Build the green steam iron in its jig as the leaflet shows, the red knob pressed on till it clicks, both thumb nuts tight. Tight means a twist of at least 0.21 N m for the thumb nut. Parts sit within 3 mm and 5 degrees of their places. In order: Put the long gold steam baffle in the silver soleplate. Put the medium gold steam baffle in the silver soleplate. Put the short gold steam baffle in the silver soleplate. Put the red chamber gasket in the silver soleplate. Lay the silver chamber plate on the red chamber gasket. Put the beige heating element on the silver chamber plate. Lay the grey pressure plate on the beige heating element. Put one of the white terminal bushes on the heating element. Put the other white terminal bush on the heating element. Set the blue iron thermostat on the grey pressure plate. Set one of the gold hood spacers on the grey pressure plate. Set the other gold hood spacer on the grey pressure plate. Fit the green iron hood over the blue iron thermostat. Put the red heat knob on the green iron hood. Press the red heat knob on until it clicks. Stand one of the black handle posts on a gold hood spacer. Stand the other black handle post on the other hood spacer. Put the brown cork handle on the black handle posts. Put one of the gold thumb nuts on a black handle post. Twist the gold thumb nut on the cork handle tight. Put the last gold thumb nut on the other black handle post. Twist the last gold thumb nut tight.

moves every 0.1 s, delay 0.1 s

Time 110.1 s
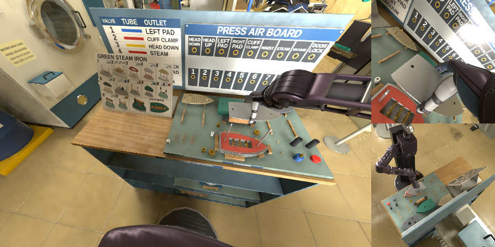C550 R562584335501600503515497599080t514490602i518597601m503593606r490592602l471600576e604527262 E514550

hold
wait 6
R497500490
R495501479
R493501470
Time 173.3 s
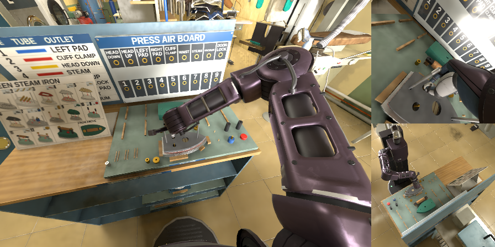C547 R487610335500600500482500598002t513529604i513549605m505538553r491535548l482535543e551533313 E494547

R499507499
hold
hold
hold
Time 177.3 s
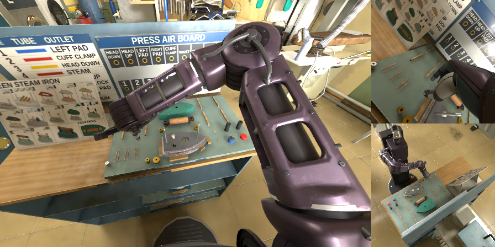C547 R451595319501600500454501589015t513520605i513559606m506537562r491534556l482532550e522527309 E494547

R450527478500489501500e466559505
R450528478501489501500e465559498
R452527479501489501500e465559492
R456526480501489500500
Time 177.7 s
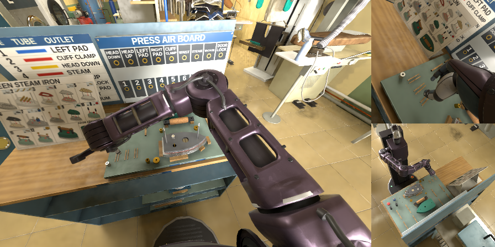C547 R431606311501600500441501581015t513520605i513559606m506537562r491534556l482532550e508550309 E494547

R469522486500492500500e479544488
R483518492e490533492
R494511497500499501500
hold
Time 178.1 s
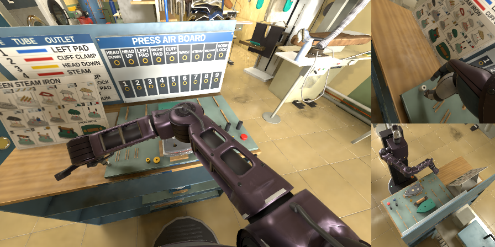C547 R421614306501600499434501575015t513520605i513559606m506537562r491534556l482532550e502562305 E494547

hold
hold
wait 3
R501500500
hold
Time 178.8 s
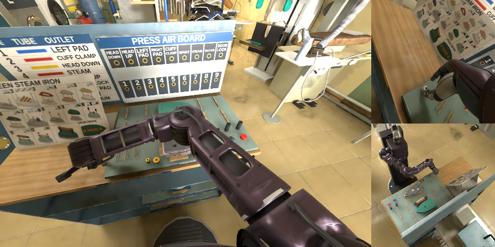C547 R420614306500600500434500575015t513520605i513559606m506537562r491534556l482532550e502562305 E494547

hold
R501500499
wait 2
R501506499
R502512499e502514499
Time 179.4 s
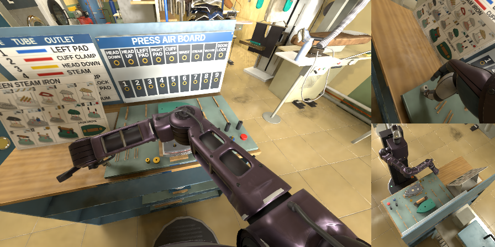C547 R421615306500600500434500575015t513520605i513559606m506537562r491534556l482532550e502562306 E494547

R502515500e502520498
R501514500e502517498
R500509499e500511498
hold
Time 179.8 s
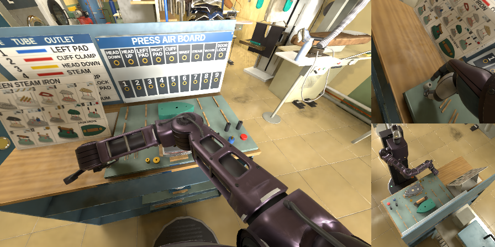C547 R421620306500600500434501575015t513520605i513559606m506537562r491534556l482532550e503568305 E494547

hold
hold
Rt500506500i500494500
hold
Rt500506500i501493500
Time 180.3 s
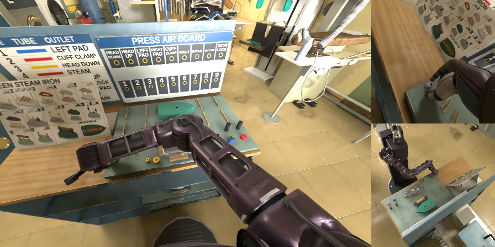C547 R421620306500600500434500575009t513524605i513554606m506537562r491534556l482532550e503569305 E494547

Rt500505500i501493500
Rt500505500i501493500
Ri500496500
Rt500506498i501493497r500500499
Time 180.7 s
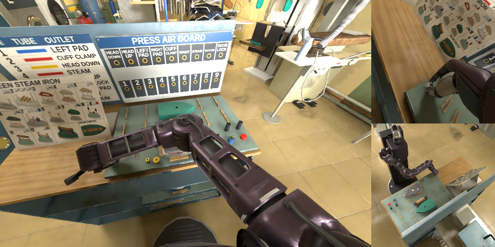C547 R421620306500600500434500575003t513527605i513550607m506537562r491534556l482532550e503569305 E494547

Rt501511496i502488495m500500498r500500498l500501498
Rt502515494i503485493m500500497r500500497l501500498
Rl501500498
R500498500i502486495m500500497r500500498l501501498
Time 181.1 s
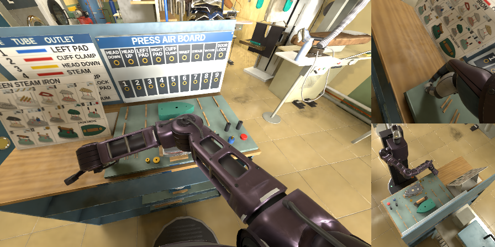C547 R421620306500600500434500575001t513528604i514548605m506537560r492534553l482533548e503569305 E494547

R500494500r500500498l501500498
R503487500m500500497r500500498l500500498
R509481501501502500500
R521476505500505500500i502485494m500500497r500500498l500500498e516478512
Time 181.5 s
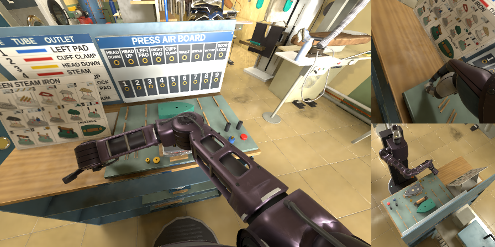C547 R423616307500600500435500576001t513529604i514549606m506537556r492534551l482533545e504566306 E494547

R535473509500508500500e527468517
R546471511500510500500e534461518
R550471512500511500500m500501498r500501498l500501499
R551471513500512499500e539454511
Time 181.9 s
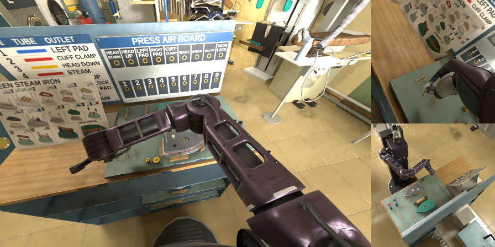C547 R438606311499600500444499583002t513529604i513549606m506537554r492534549l482533544e516554312 E494547

R551471513500512499500e540446506
R551470512500512499500e539439499
R551470511499512499500e538440492
R551471512499512499500e538440485
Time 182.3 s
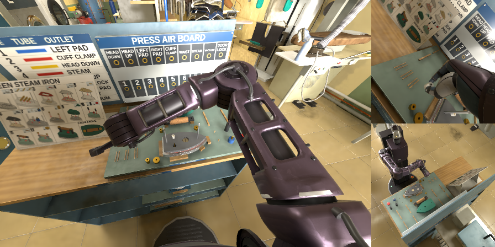C547 R458594316500600501458499591002t513529604i513549606m506538553r492534548l482534543e531532313 E494547

R551470513499512499500e539444480
R550473512500513499500e537452478
R549477512500516500500e535462478
R544493511500514500500e531482487
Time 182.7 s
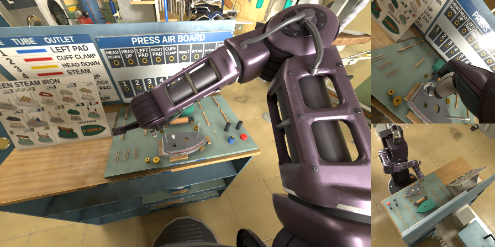C547 R477584321499600501475499597002t513529604i513549606m506538553r492534548l482534543e546513305 E494547

R538516510499509499500e528504499
R528536507e517520509
R514548504e503529515
R504545501e494528515
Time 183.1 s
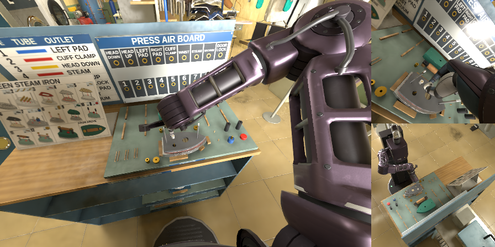C547 R489594324500600500483500598002t513529604i513549606m506538553r492534548l482534543e553519307 E494547

R499533499
R499518498
R499508498
hold
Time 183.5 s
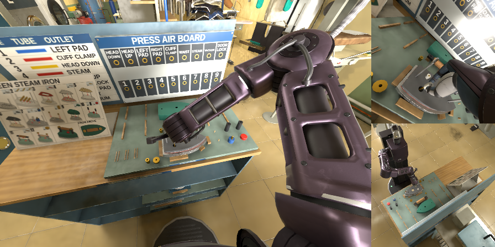C547 R489604324500600500483500598002t513529604i513549606m506538553r492534548l482534543e551525310 E494547

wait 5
R498499499
hold
hold
hold
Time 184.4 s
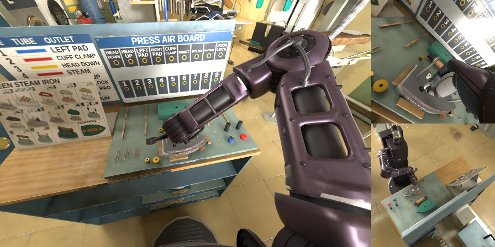C547 R489604324500600500483500598002t513529604i513549606m506538553r492534548l482534543e551525310 E494547

R498503499
R498506500501500500500
R498505500
hold
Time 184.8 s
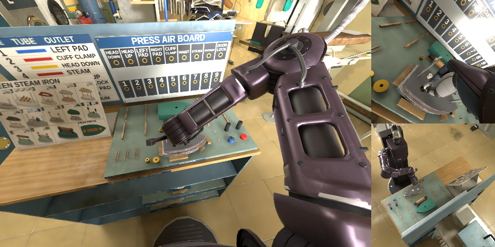C547 R489605324500600500483500598002t513529604i513549606m506538553r492534548l482534543e550526311 E494547

R499500499
hold
hold
R500501499
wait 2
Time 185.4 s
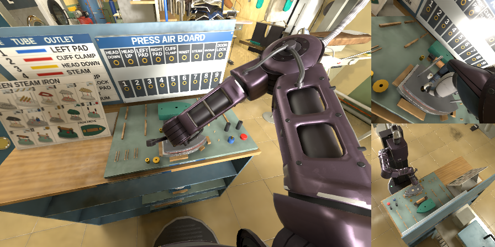C547 R489606324500600500483500598002t513529604i513549606m506538553r492534548l482534543e550526311 E494547

hold
R499508499
R499515499
R499517499
R499512499500500501500
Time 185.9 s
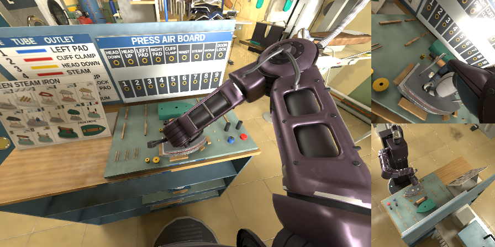C547 R489609324500600500483500598002t513529604i513549606m506538553r492534548l482534543e549530312 E494547

R499507499
hold
hold
hold
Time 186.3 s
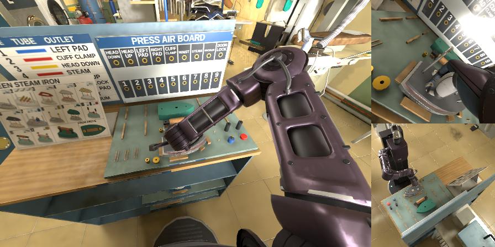C547 R489612324499600500483500598002t513529604i513549606m506538553r492534548l482534543e549532313 E494547

hold
Rt501507498i501492497
R499500499t500501500i500500501
Rt500498500i500502500
R499501499t500496500i499504500
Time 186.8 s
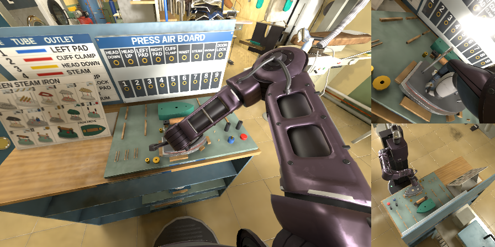C547 R489612324499600500482500598004t512527605i513550606m506538553r492534548l482534543e549531313 E494547

Rt500493500i499509499m500500502r500500502l500500501
Ri499510499m500497504
Rt500497500i499509499m500500504r500499504l500499504
Ri500505499m500500503l500499503
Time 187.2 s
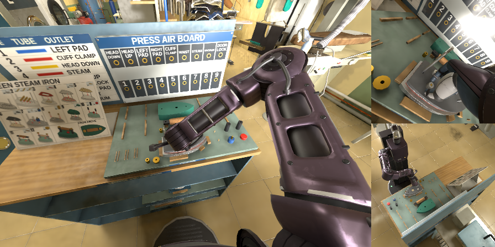C547 R489612324499600500483500598013t512522604i512559605m506536556r492534550l482534545e549532313 E494547

Ri500499500m499500505
R499499499t500498500m499500505r500500502l500500501
R499496499i500497501l500500501
R499491499r500500502l501500501
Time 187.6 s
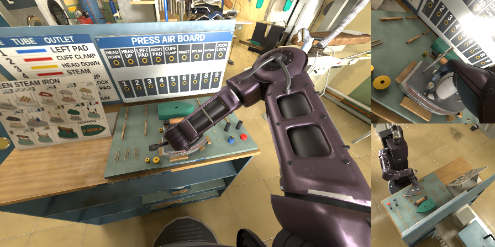C547 R489612324499600500483500598015t512520604i512559605m505536561r492533553l482533547e549531313 E494547

R499488499t501500500m500500501l501500501
R499487499t500501500r500500502l500500501
R499490500l500500502
hold
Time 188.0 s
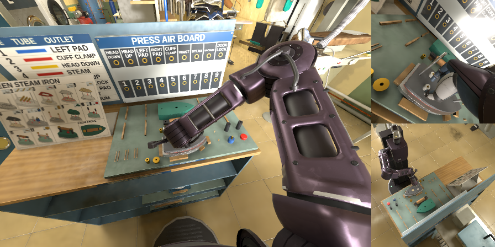C547 R489607324499600500482500598014t513521604i512558605m505536562r492533555l482533549e550528312 E494547

R499498499
R499499499
hold
R499497499t500494500i500506500
R499485499t500492500i500508500
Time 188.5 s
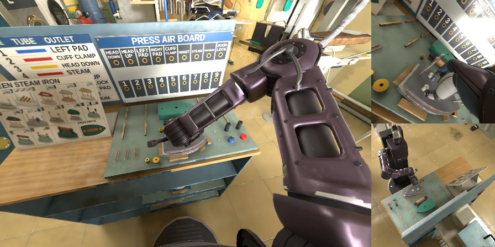C547 R489607324499600500483500598015t512520604i512559606m505536562r492533556l482533550e550528311 E494547

R499471499i500506500
R500455499e510466484
R503445499
R515445501500501499500
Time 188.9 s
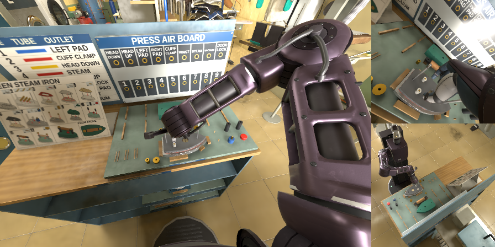C547 R489592324499600501483499598025t512513604i512565606m505536562r492533556l482533550e554517306 E494547

R529456504500502498500
R544478508500504498500
R553498509500506497500
R557513510500507496500e545512484
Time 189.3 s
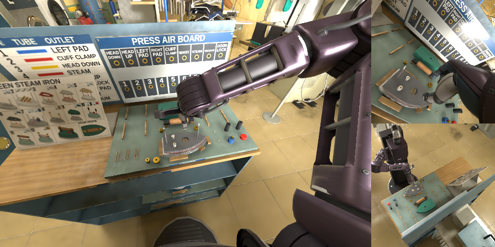C547 R505581327502600501487500599025t512513604i512565606m505536562r492533556l482533550e571513298 E494547

R557517510500507496500e543516483
R556519510500507497500e542520482
R556519509500506497500e543523480
R557519509500506497500e542524476
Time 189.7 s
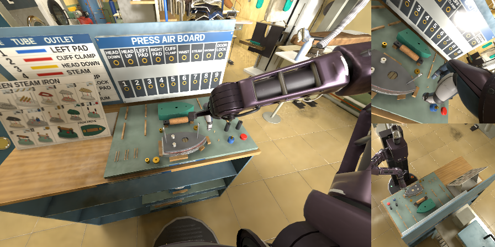C547 R527588331505600500496500600025t512513604i512565606m505536562r492533556l482533550e588520290 E494547

R556520509500506497500e540531475
R553524509500507496500e536538478
R549531508500506496500e530542481
R536539506501504497500e522541487
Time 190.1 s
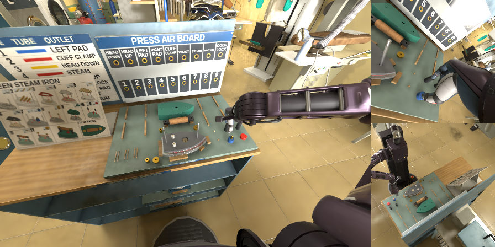C547 R549598335509600499504501600025t512513604i512565606m505536562r492533556l482533550e602534282 E494547

R523545504501502499500e515540492
R511539502e508532497
R504527500e501521501
R499513499
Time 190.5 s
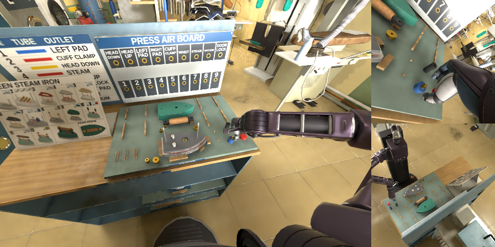C547 R555612336510599499506500600025t512513604i512565606m505536562r492533556l482533550e605546280 E494547

R498504499
hold
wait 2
R498506500
R498513501
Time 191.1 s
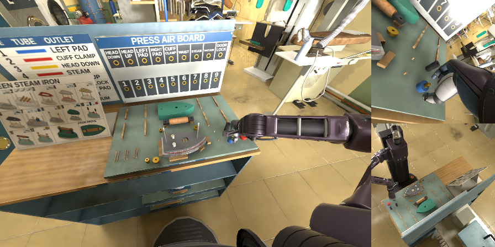C547 R555614336510599500506500600025t512513604i512565606m505536562r492533556l482533550e605547281 E494547

R498516501
R498514500
hold
R499503499
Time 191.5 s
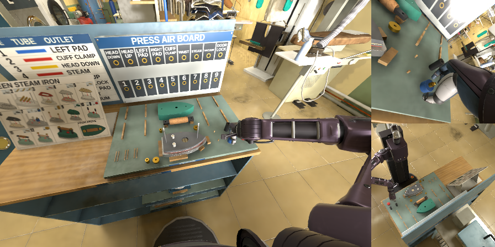C547 R555619336510599499506500600025t512513604i512565606m505536562r492533556l482533550e604549283 E494547

hold
hold
hold
Rt500506500i500494500
hold
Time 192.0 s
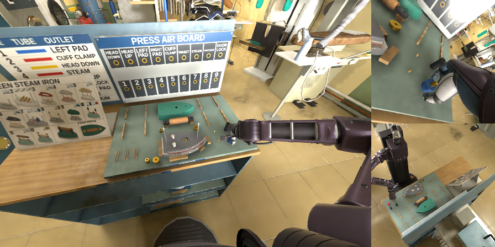C547 R555620336510599500506500600023t512514604i512564606m505536562r492533556l482533550e604549283 E494547

Ri500494500
Rt500504500i500494500
Rt500503500i500494500
Rt500503500i500499499
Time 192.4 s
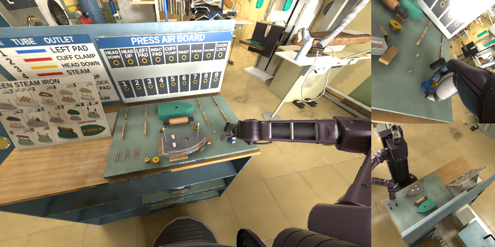C547 R555620336510599500506500600014t512520604i512558606m505536562r492533556l482533550e604549283 E494547

Ri500495499
Rt501509498i502488497m500500498r500501498l500500499
Rt502516496i503482495m500500497r500500497l500500498
Rt502518495i503482494l501500498
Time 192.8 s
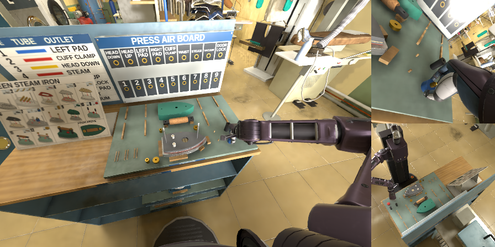C547 R555620336510599500506500600013t513520604i513556605m505536560r492534554l482533549e604549283 E494547

R499497500t501519495i502482494m500500497r500500498l501500498
R499493500r500500498l501500498
R499485500m500500497r500500498l500500498
R499475499t502518494r500500498l500500498
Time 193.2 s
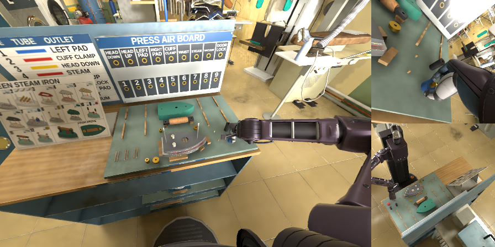C547 R555617336510599500506500600012t512521605i512555605m505537557r492533551l483533546e604548282 E494547

R495464498m500500497r500500498l500500498
R489453498
R479449498500499499500m500500498r500501498l500501498
R468451497499496499500
